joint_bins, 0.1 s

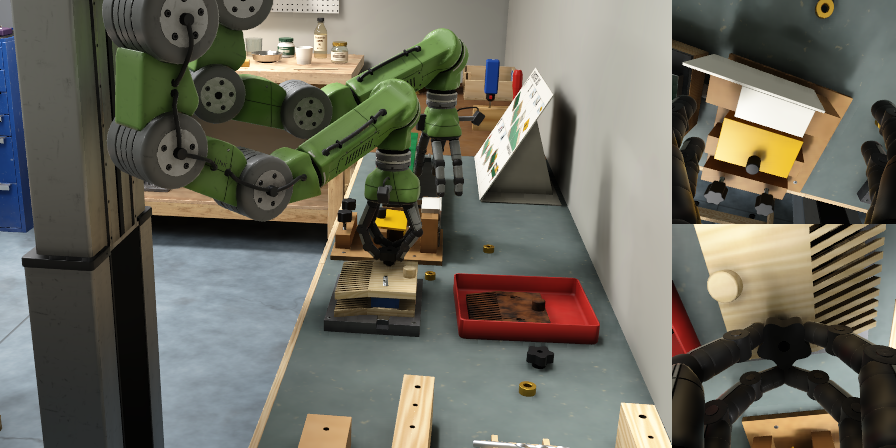R joints -49 -5 55 61 123 144 -2, 367 133 90, 0 0 -100, -99 10 0, 23, tips 19 -19 146, 18 20 146, -18 6 141, -18 -6 141. L joints 30 -16 79 50 61 -149 140, 443 406 144, 0 0 -100, 32 -95 0, 126, tips 18 74 147, 18 -74 147, -18 -74 147, -18 74 147. Torso joints 787. Base. Camera 445 -1295 620, -11 94 -32, 99 12 1

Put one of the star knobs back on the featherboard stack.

130 132 120 134 125 134 165 17 128 128 128 128 128 128 128 128 128 128 128 128 128 128 128 128 128 128 128 255 128 128 128 128 128 128 128 128 128 128 128 128 128 128 128 128
